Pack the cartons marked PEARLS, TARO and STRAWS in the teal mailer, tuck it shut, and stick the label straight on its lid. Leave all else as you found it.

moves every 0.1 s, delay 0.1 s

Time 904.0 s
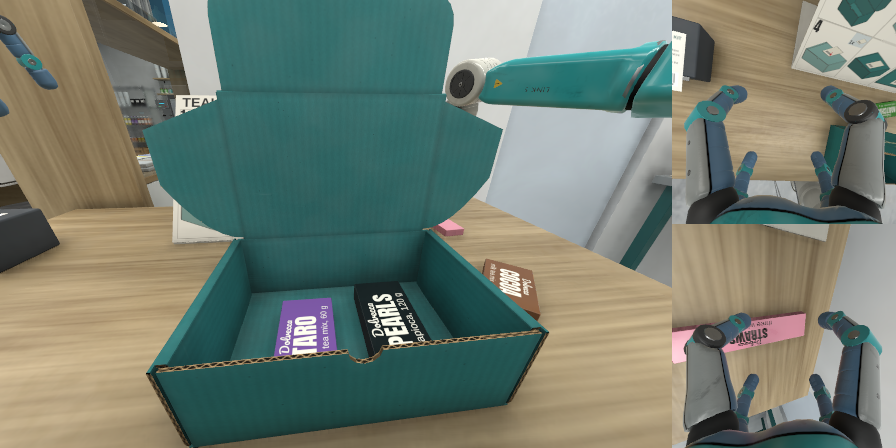C523 R557539387493592538557472577085t500451623i550500623m500550623r450500623e595493303 L416497313508592538544463582102t500558623i558500623m500442623r442500623e362453241 E496524

R501520499i488500500m500488500r512500500
R500515499t500503500i488500500m500488500r512500500
R500509499t500505500i495500500m500495500r505500500
R500505499t500511500i495500500m500495500r505500500
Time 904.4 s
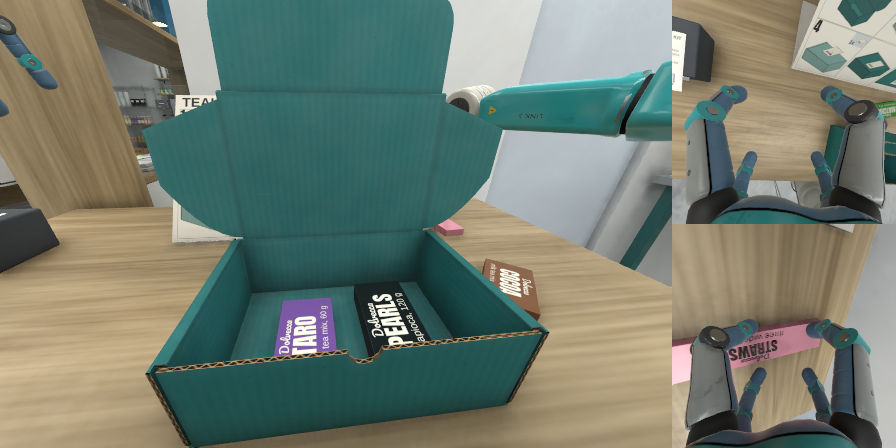C523 R557548387492592538557472578067t500456623i537500623m500537623r464500623e594496302 L416497313508592538544463582102t500558623i558500623m500442623r442500623e362453241 E496524

R500503499t500503499i496500499m500496499r504500499
R500502499t500508498i484500496m500484496r516500496
Rt500515496i475500491m500475491r526500491
Rt500520494i473500488m500473488r530500487 L500499499
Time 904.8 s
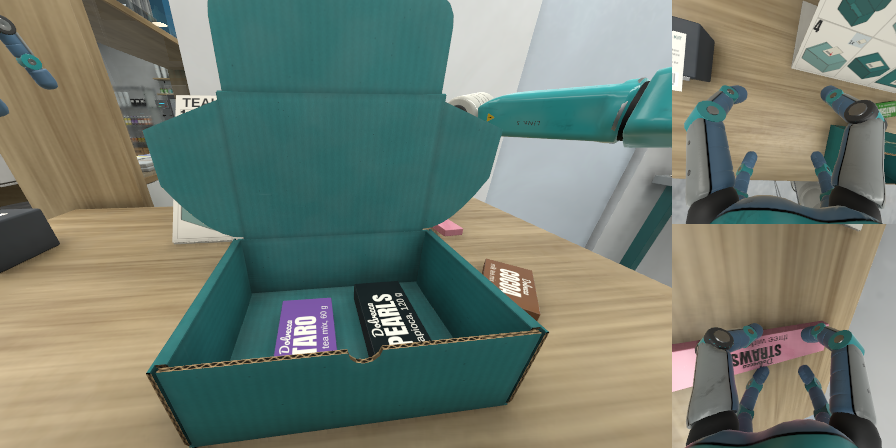C523 R557549387492592538557472578056t500461623i531500622m500531622r467500623e594496302 L416497313508592538544463582102t500558623i558500623m500442623r442500623e362453241 E496524

R500501499i483500492m500483492r527500489
Rt500517495i496500499m500496499r524500490
Rt500512497i507500505m500507505r519500494
Rt500509498i511500506m500511506r514500496
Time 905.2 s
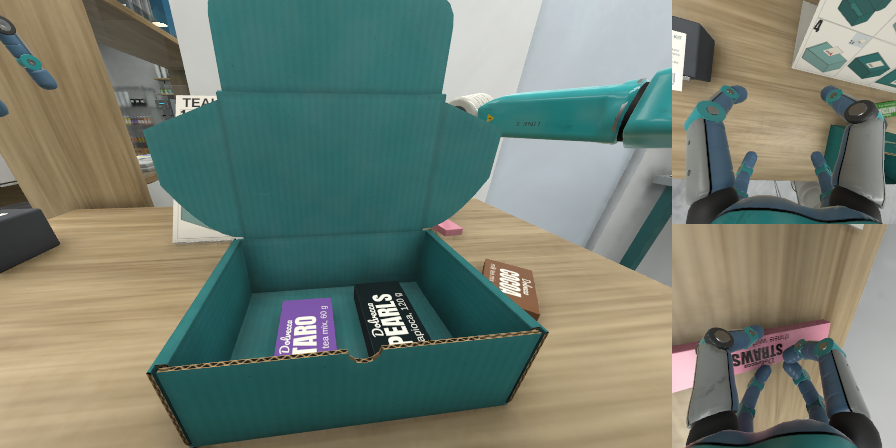C523 R557549387493592538557472578032t500463623i509500614m500509614r469500622e594497302 L416497313508592538544463582102t500558623i558500623m500442623r442500623e362453241 E496524

Rt500506499i513500506m500513506r510500498
Rt500504500i511500504m500511504r507499499
R500500500t500505499i506500502m500506502r508499498
R500495499t500509498i498500499m500498499r513499496
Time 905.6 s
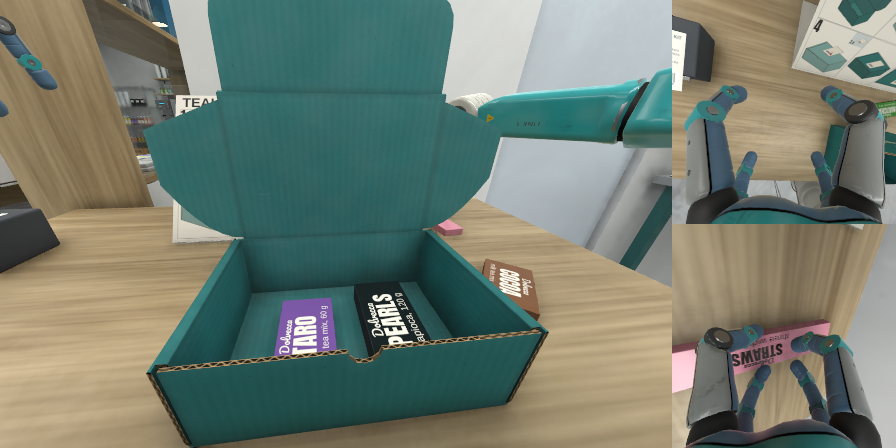C523 R557549387492592538557472577045t500462623i521500620m500521620r469500623e594497302 L416497313508592538544463582102t500558623i558500623m500442623r442500623e362453241 E496524

R500488499t500513497i491500496m500491496r518499494
R500477500t500515496i489500495m500488495r521500492
R500469499t500514496m500493496e503490502
R500467499t500512497i499500500m500499500r518500494
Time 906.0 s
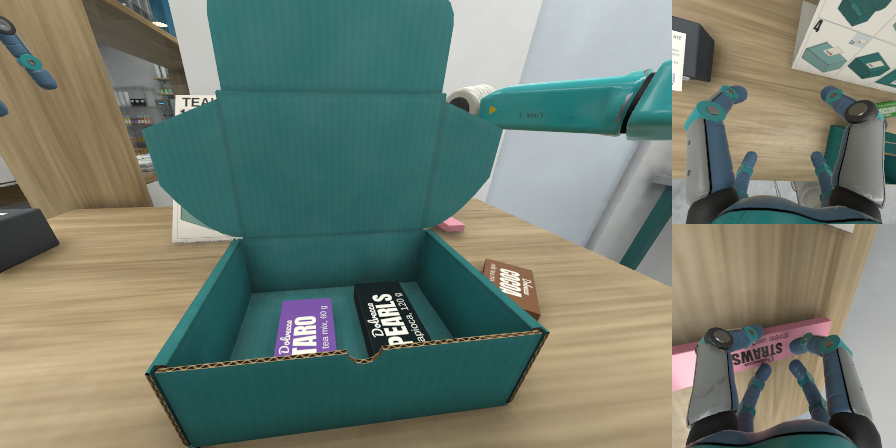C523 R557543387492592538557472578038t500462623i514500617m500514617r470500622e595493302 L416497313508592538544463582102t500558623i558500623m500442623r442500623e362453241 E496524

R500471499t500509498i505500502m500505502r514500495
R500482499t500507499i508500504m500508504r512500496
R500493499t500505499i509500503m500509503r509500497
hold
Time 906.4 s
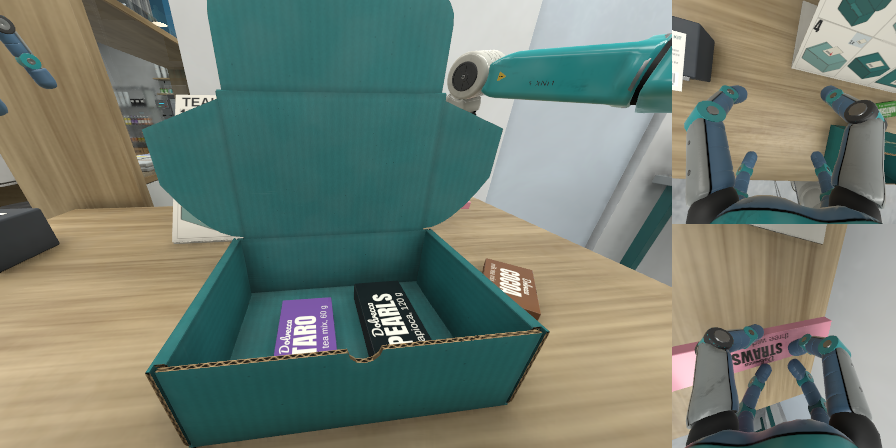C523 R557533387492592538557472578042t500462623i518500619m500518619r470500623e596490303 L416497313508592538544463582102t500558623i558500623m500442623r442500623e362452241 E496524

Rt500508498i501500500m500501500r511500496
R500496499t500512498i494500498m500494498r516500494 Lt500495500i496500500m500505500r504500500
R500484498t500516496i487500495m500487495r522500491 Lt500488500i488500500m500512500r512500500
R499469497i489500495 Lt500491501i487500501m500513501r513500501
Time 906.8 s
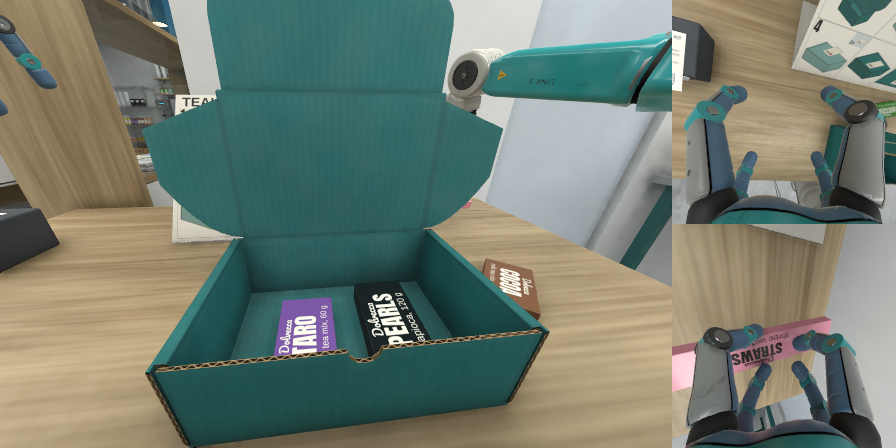C523 R557532387492592538557472578043t500462623i519500619m500519619r470500623e596488303 L416497313508592538544463582097t500555623i556500623m500445623r444500623e362452241 E496524

R497453494t500514497i496500498m500496498r520500492 Lt500501500i498500500m500502500r502500500
R496443490t500510498i505500502m500505502r515500494 Lt500497500i497500500m500503500r503500500
R494440485t500506499i511500505m500511505r510500497 Lt500491499i480500497m500520497r520500497
R492440482t500504500i512500505m500512505r507500498 Lt500500499i497500500m500502500r503500500
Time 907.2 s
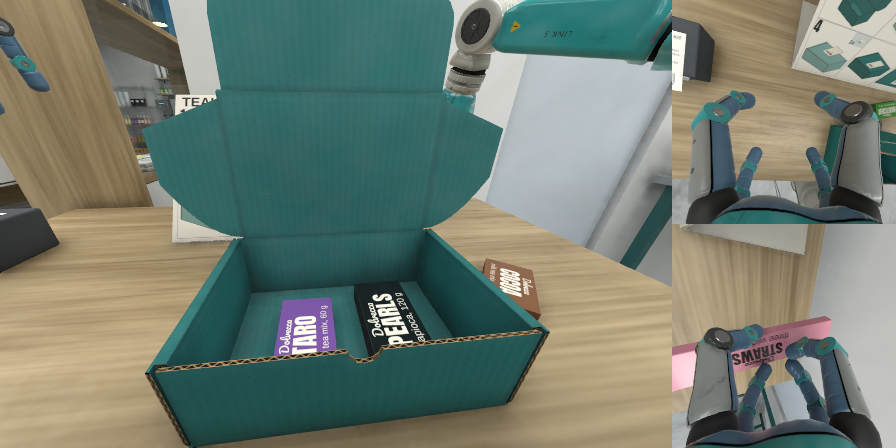C523 R556512384492592539557472578038t500462623i514500617m500514617r470500623e598477304 L416497313508592538544463582082t500548624i547500623m500453623r453500623e362452241 E496524

R490442479t500503499i509500503m500509503r506500498e498476501 Lt500501500i501500500m500499500r499500500
R489443476500499500500t500506498i503500500m500503500r509500497 Lt500501500i508500500m500491500r492500500
R488444473499496500500t500510498i495500498m500495498r513499495 Lm500495500
R488445472498492499500t500516496i487500494m500487494r520499491 Lt500499500r498500500
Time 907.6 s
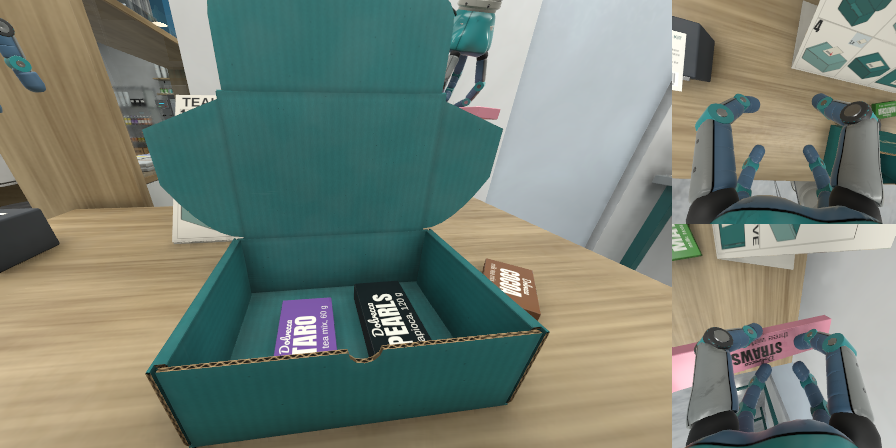C523 R552487375492592539556472578048t500461623i523500620m500523620r470500623e597466304 L416497313508592538544463582077t500546623i544500623m500456623r456500623e362452241 E496524

R486447469497488498500t500519494i484500492m500484492r525499488e498463494 Li501500500m500499500
R484450467497485498500t500518495i490500495m500490495r524499489e501455489
R483452463497483498500t500514497i499500501m500499501r520499492e502453485
R482455460497482499500t500510498i508500505m500508505r516499494e500458485
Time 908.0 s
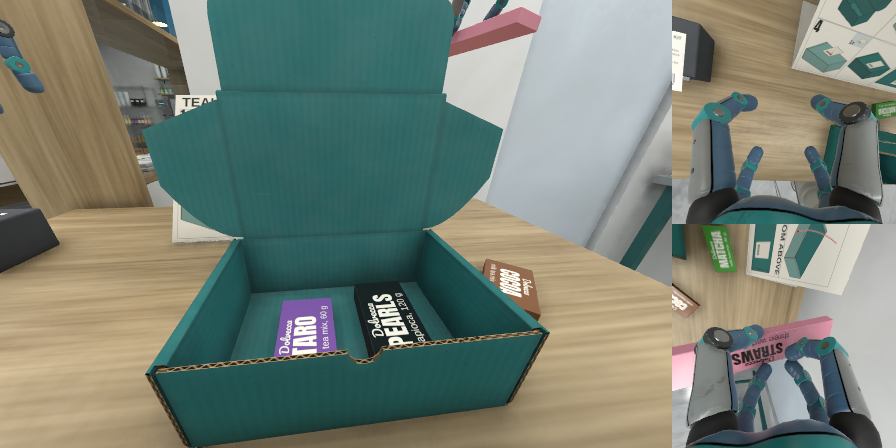C523 R546467363488593534542474587033t500463622i509500614m500509614r471500623e597453301 L416497313508592538544463582078t500546623i545500623m500454623r455500623e362452241 E496524

R480460458498482499500t500507499i511500506m500511506r512499496e499464485
R478465455498481499500t500505499i512500504m500512504r508499497e498470486
R475473451498479499500t500504500i509500503m500510503r506499498e499474486
R474481449498478500500i505500501m500505501r507499497e501482489
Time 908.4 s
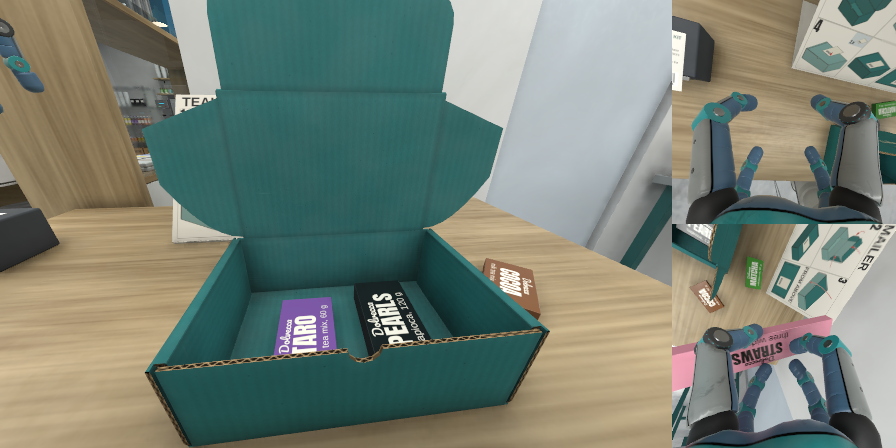C523 R535449342481595525512476596045t500461623i520500620m500520620r470500623e597434293 L416497313508592538544463582078t500546623i545500623m500454623r455500623e362452241 E496524

R473494449498477501500t500510498i496500498m500496498r513499495e502493495
R472505449498476501500t500517495i487500494m500486494r521499491
R472518452499477501500t500521494i483500492m500483492r525499489
R473528456500477502500t500523493i485500493m500485493r528499487
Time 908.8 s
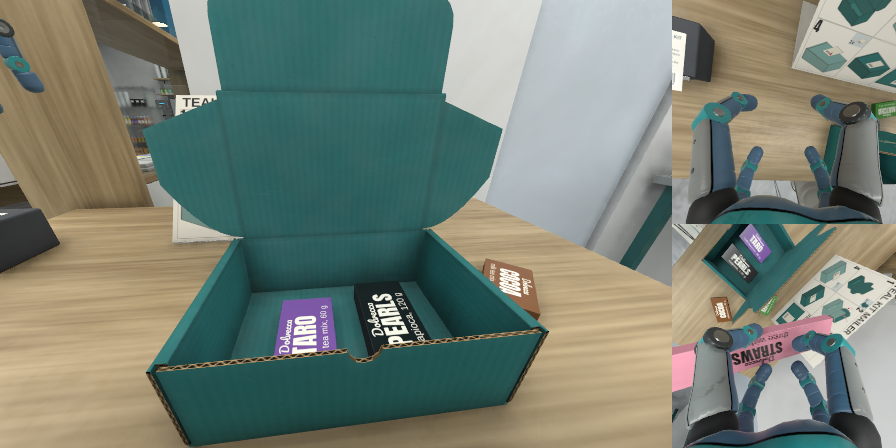C523 R525447322474595517482478596043t500462623i518500618m500518619r471500622e597432292 L416497313508592538544463582078t500546623i545500623m500454623r455500623e362452241 E496524

R476537461500478502500t500519495i495500499m500495499r525498490
R478543466500479502500t500515497i505500504m500505504r520498493
R479548472500480503500t500511499i510500506m500509506r515498495
R481551476500481504500t500507499i511500505m500511505r512498496
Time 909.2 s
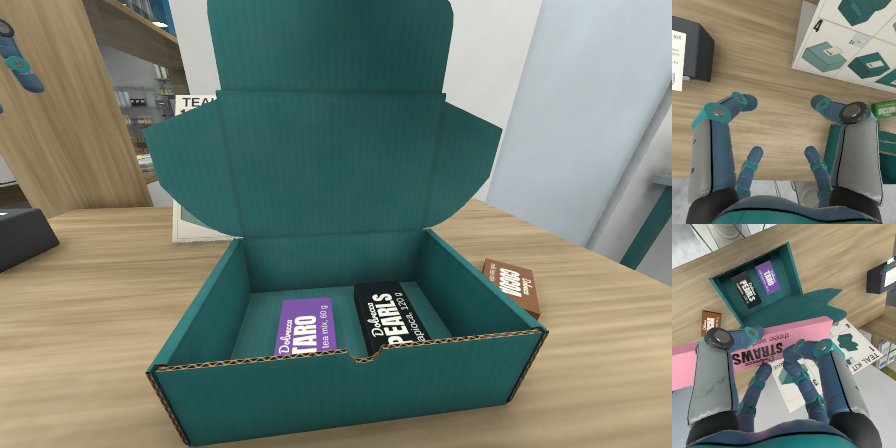C523 R513465303467594506449477583033t500463623i510500616m500510616r470500623e597443298 L416497313508592538544463582078t500546623i545500623m500454623r455500623e362452241 E496524

R483554482501482504500t500505499i510500504m500511504r510498497
R485556487501483503500t500504499i509500502m500509502r507498497
R487558492500489502500t500504499i507500502m500507502r506499498
R488559497500496501500t500503500i505500502m500505502r504499499
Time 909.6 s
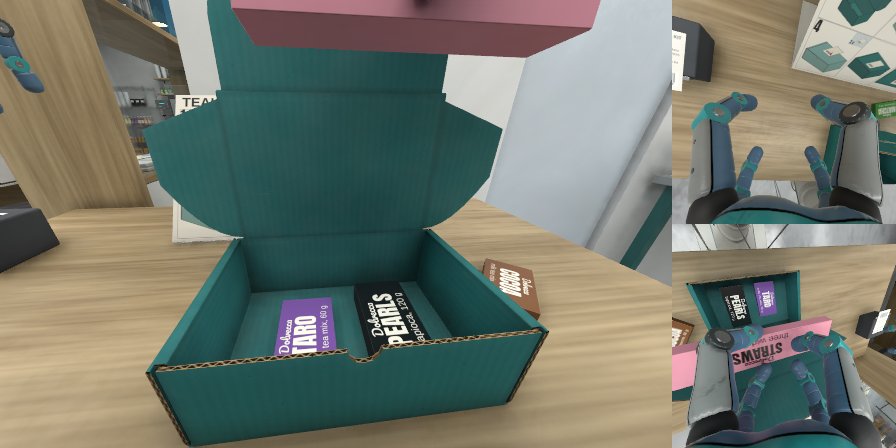C523 R506487296462592498432473568045t500462623i521500621m500521621r470500623e596455302 L416497313508592538544463582078t500546623i545500623m500454623r455500623e362452241 E496524

R490558503t500507499i499500500m500499500r509499497
R493555507t500511498i493500497m500493497r514499495
R496544509i492500497m500492497r515498495
R498529508t500509498i496500498m500496498r513498495
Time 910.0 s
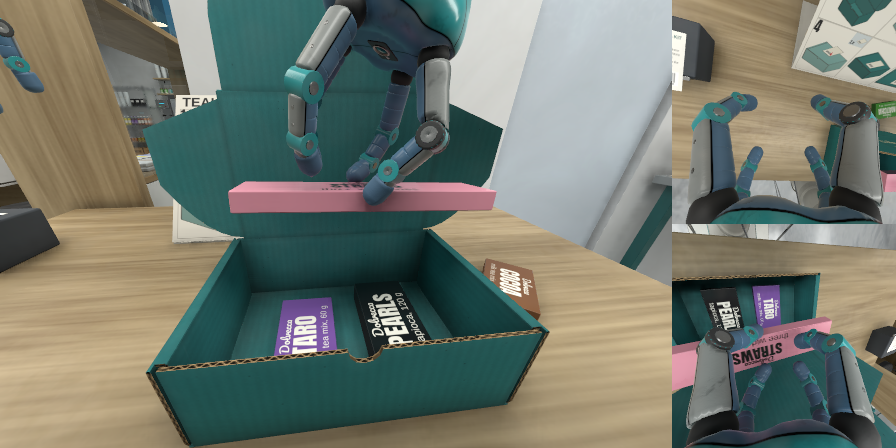C523 R501515297461592496430473565045t500462623i521500620m500521620r470500623e594474305 L416497313508592538544463582078t500546623i545500623m500454623r455500623e362452241 E496524

R499514505t500507499i501500501m500501501r511498497
Rt500505499i505500502m500505502r509498497
Rt500504499i506500502m500506502r507499498
Rt500503500i506500502m500506502r505499499
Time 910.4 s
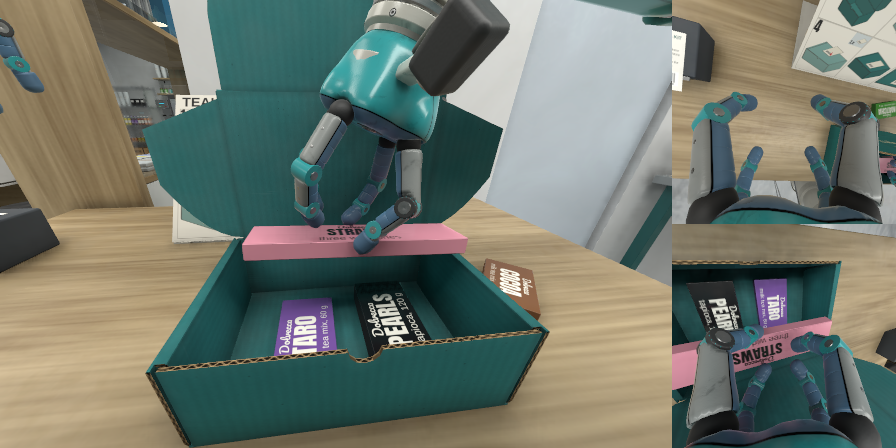C523 R501521299461592497430472566045t500462623i521500621m500521621r470500623e594476305 L416497313508592538544463582078t500546623i545500623m500454623r455500623e362452241 E496524

R500499499m500504501r505499498
R498503497t500507499i498500499m500498499r510499497
R496508496t500509498i495500498m500495498r512499496
R496518497r512499496
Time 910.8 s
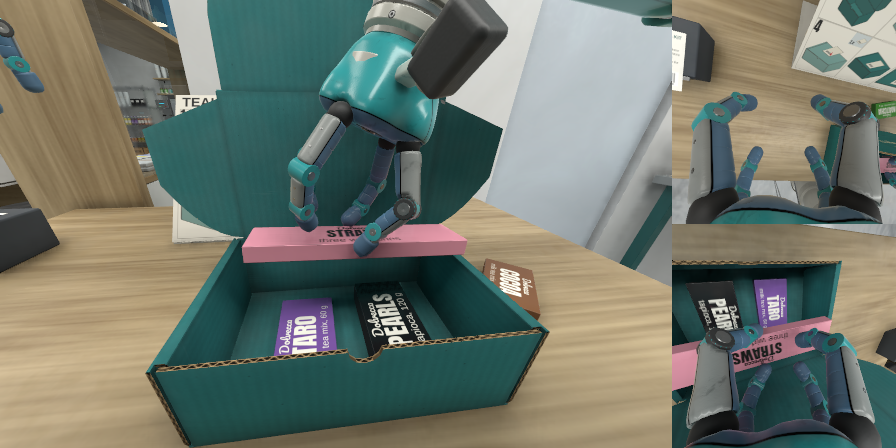C523 R500522298461592497430472566048t500462624i524500621m500524621r470500623e593478305 L416497313508592538544463582078t500546623i545500623m500454623r455500623e362452241 E496524

R497528498r512499496
R499531499t500507498i500500501m500500501r511499496
R500529499t500506499i502500501m500502501r510499497
R500523499t500505499i503500501m500503501r509499497
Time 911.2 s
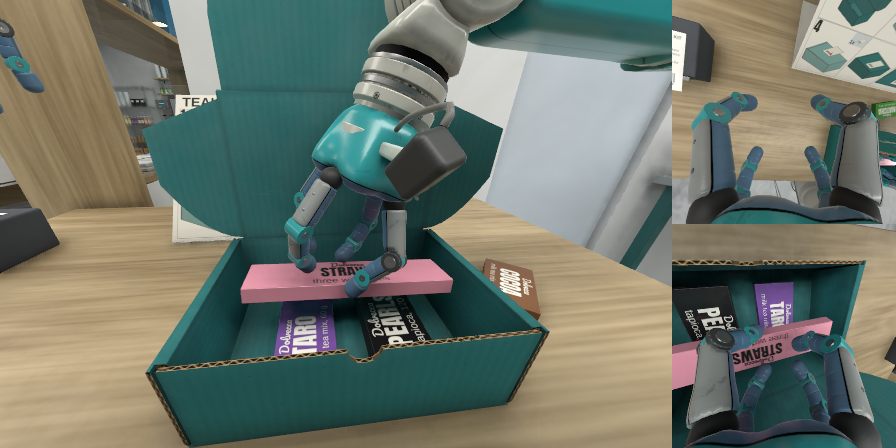C523 R499533298461592497430472566044t500462623i520500620m500521620r470500623e592484305 L416497313508592538544463582078t500546623i545500623m500454623r455500623e362452241 E496524

R500516500r508499498
R500510500r507499498
R500505499t500507499i499500500m500499500r510499497
Rt500508499i497500499m500497499r511498497
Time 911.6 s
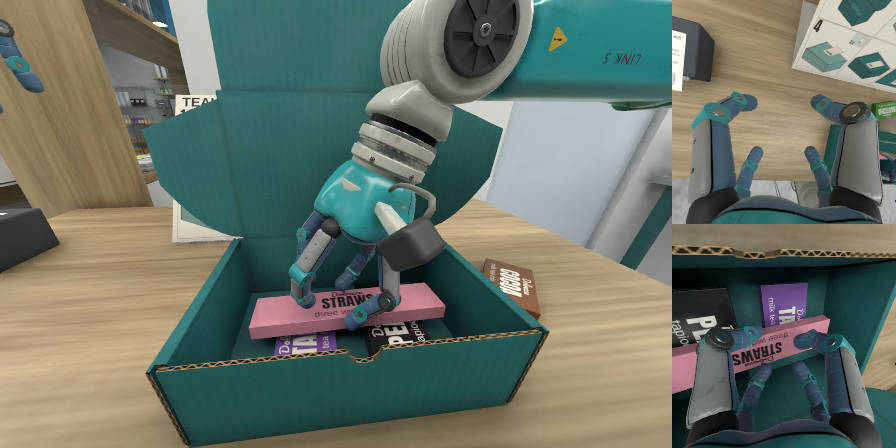C523 R499541297461592497430472566047t500462623i523500621m500523621r470500623e592489304 L416497313508592538544463582078t500546623i545500623m500454623r455500623e362452241 E496524

Rt500509498i496500498m500496498r513498496
Rr512498496
Ri499500500m500499500r511498497
Rt500506499r508499498
R500499499t500502499r503500499
R500497499t500499500i501500500m500501500r499500500
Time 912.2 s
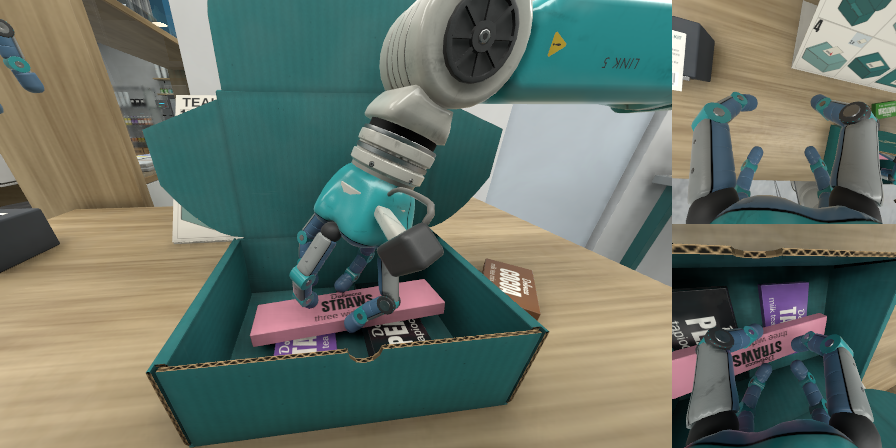C523 R499541298461592497430472566045t500462623i520500620m500520620r470500623e592489304 L416497313508592538544463582078t500546623i545500623m500454623r455500623e362453241 E496524

Rt500498500i503500500m500503500r498500500
Rt500497500i504500500m500504500r496500500
Rt500496500i505500500m500505500r496500500
Rt500490500i520500502m500520502r486500500
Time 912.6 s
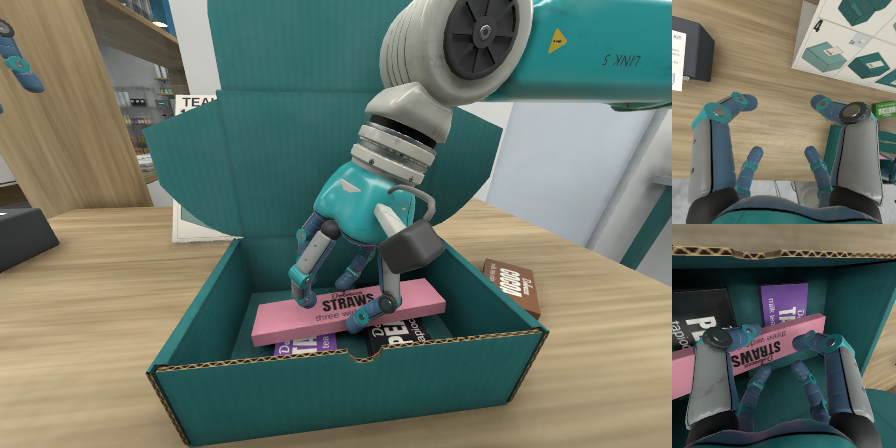C523 R499541297461592497430472566051t500458623i523500620m500523620r467500623e592489304 L416497313508592538544463582078t500546623i545500623m500454623r455500623e362452241 E496524

R500498499t500493500i521500502m500521502
Rt500498500i518500502m500518502r490500500
R500497500t500502500
hold
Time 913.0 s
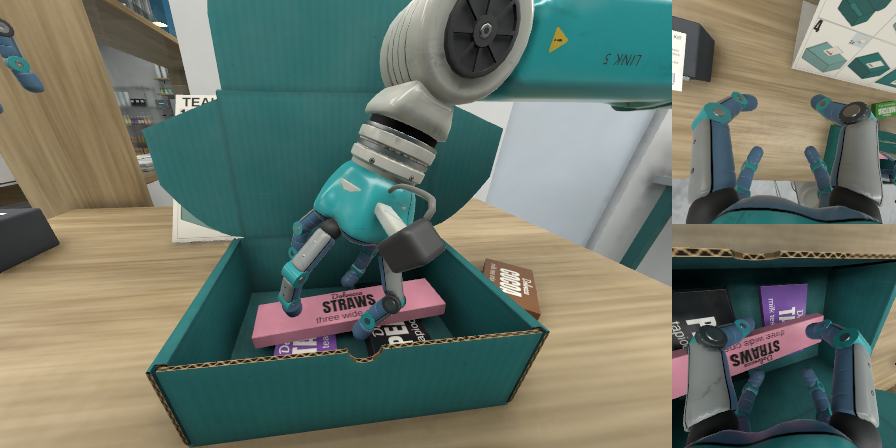C523 R499540297461592497430472566077t500452623i543500623m500543623r455500623e592488304 L416497313508592538544463582078t500546623i545500623m500454623r455500623e362452241 E496524

Ri502500500m500502500
R501496499
R501491499i501500500m500501500
R502484499
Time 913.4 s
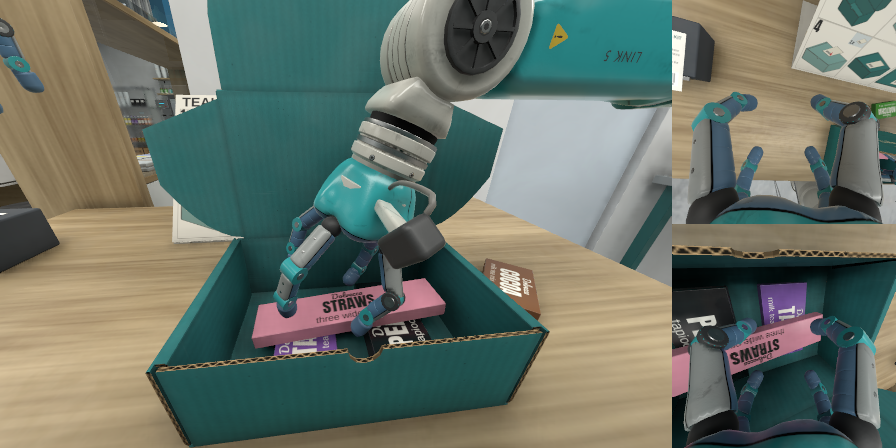C523 R499540298461592497430472566078t500453623i545500623m500545623r454500623e592488304 L416497313508592538544463582078t500546623i545500623m500454623r455500623e362452241 E496524

R505473499
R507462499
R509455499
R509456499
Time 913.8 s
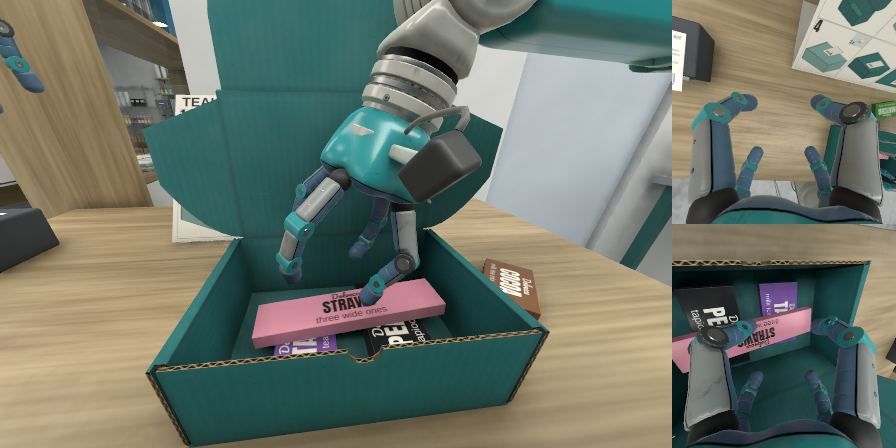C523 R502526298461592497430472566079t500453623i546500623m500546623r454500623e595478305 L416497313508592538544463582078t500546623i545500623m500454623r455500623e362452241 E496524

R506472499
R502490499
R500498500
Re500497500
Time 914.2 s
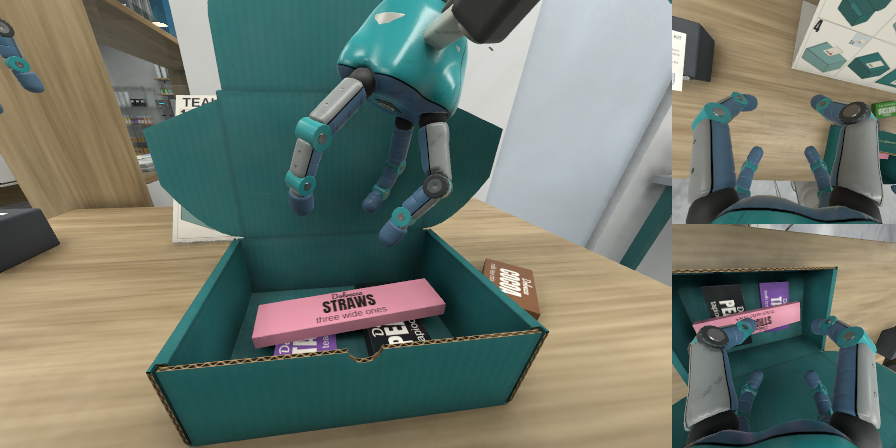C523 R504517298461592497430472566079t500453623i546500623m500546623r454500623e596474304 L416497313508592538544463582078t500546623i545500623m500454623r455500623e362452241 E496524

hold
hold
B499500501
B494500509
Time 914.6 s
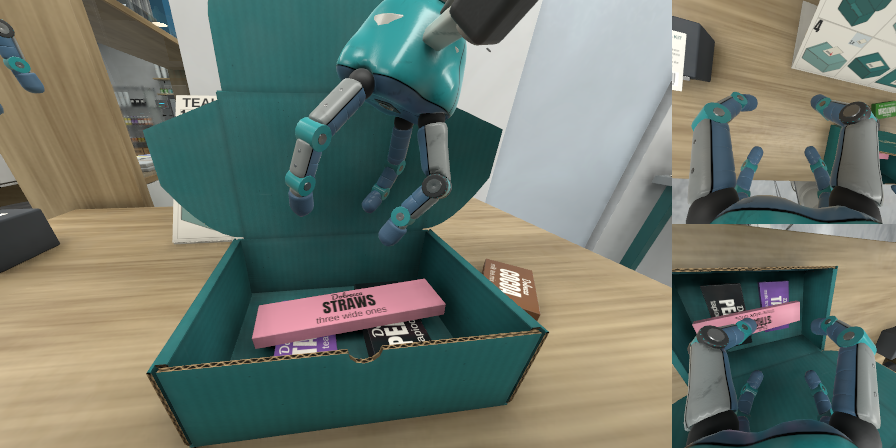C523 R504517298461592497430472566079t500453623i546500623m500546623r454500623e596474304 L416497313508592538544463582078t500546623i545500623m500454623r455500623e362453241 E496524

B485500524
L499497496 B474499542
R499497496 B466500555
L499498497 B460501565
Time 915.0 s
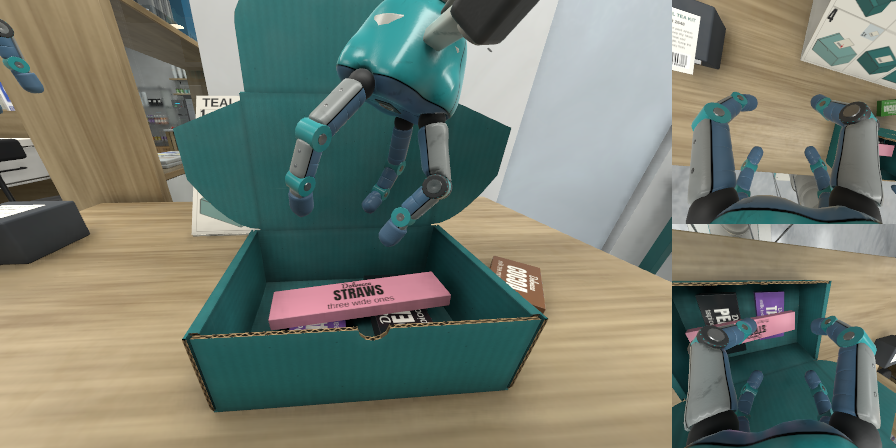C524 R504517298461592497430472566079t500453623i546500623m500546623r454500623e595474304 L416497313508592538544463582078t500546623i545500623m500454623r455500623e362452236 E496524

B458502574
R499500500 L500499499500499500500 B460503578
B464504576
B471505571
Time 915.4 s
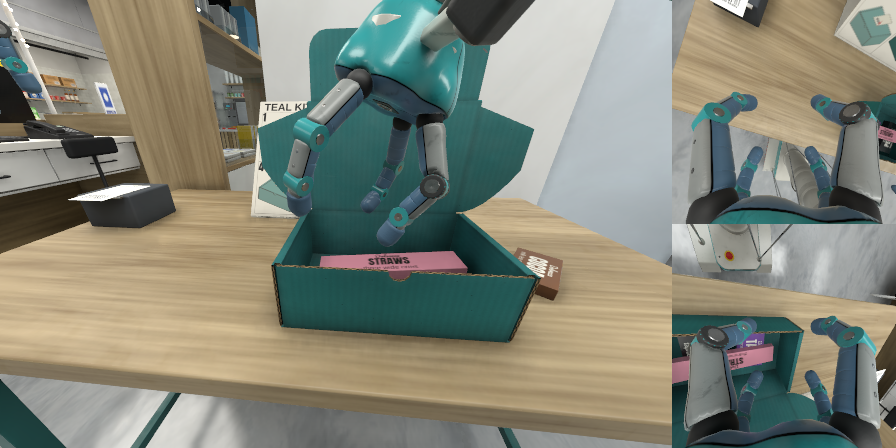C523 R503517298461592497430472566079t500453623i546500623m500546623r454500623e595474305 L416497313507592538544463582078t500546623i545500623m500454623r455500623e361453237 E496524

B481506559
R501499501 B491507539
L500500503 B492508511
R502499501 L502499503500501500500 B484508482
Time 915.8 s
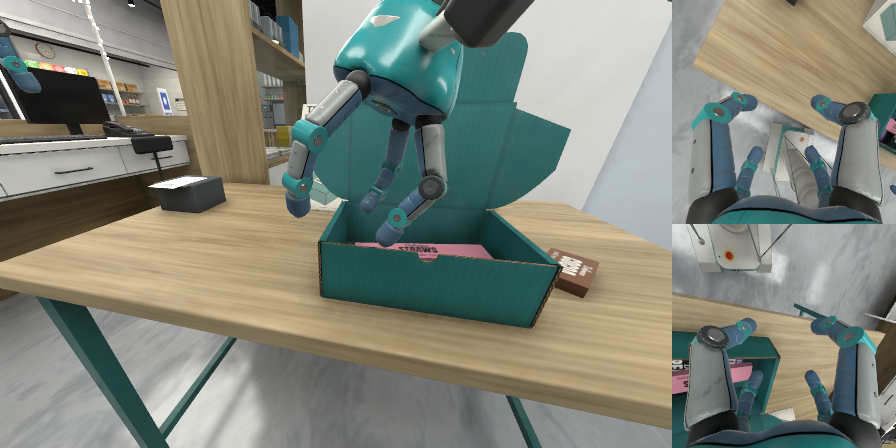C523 R503517298461592497430472566079t500453623i546500623m500546623r454500623e597474302 L416497313507592538543463582078t500546623i545500623m500454623r455500623e362452242 E496524

B474508466
B469505467
L499499498 B471503466
B477501470
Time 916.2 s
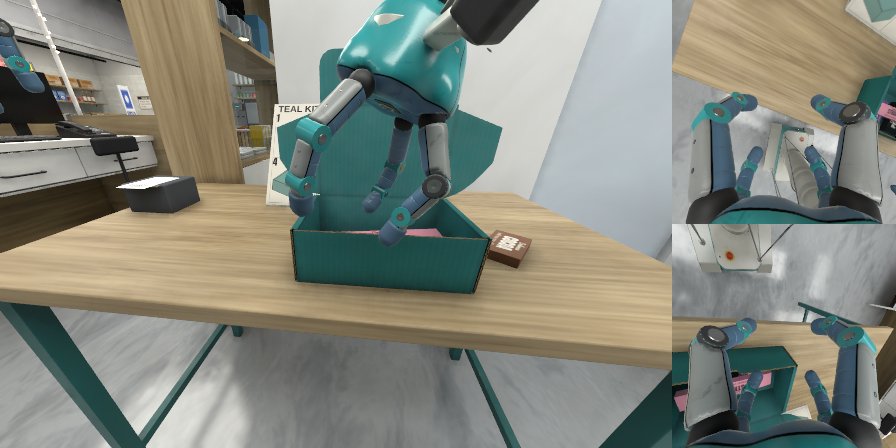C523 R504517298461592497430472565079t500453623i546500623m500546623r454500623e598474302 L416496313508592538544462581078t500546623i545500623m500454623r455500623e362453243 E496524

L502500502 B486501481
L499499499
hold
hold
